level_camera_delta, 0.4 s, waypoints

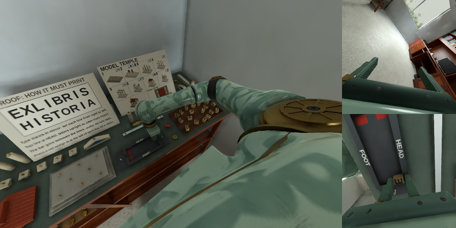R -95 550 293, 1 100 -1, -52 1 85, 32. L -239 754 -381, 29 25 -92, -66 -65 -38, 110. Base. Head -38 51. Camera 1381, 0 78 63, 100 0 0

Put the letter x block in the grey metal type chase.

R501484501501501500500 L500500500 B500501500 E504503
